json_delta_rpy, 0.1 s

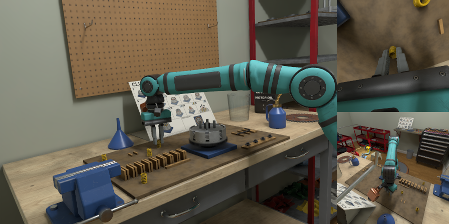R 864 298 39, 0 1 -100, 35 94 0, 16. Camera 3 968 361, 75 -64 -19, -66 -75 -8

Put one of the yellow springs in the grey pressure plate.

{"arm": {"position": {"x": -4.2, "y": -2.3, "z": 9.9}, "rotation": {"roll": 0.0, "pitch": 0.0, "yaw": -0.5}, "grip": 0.00}}
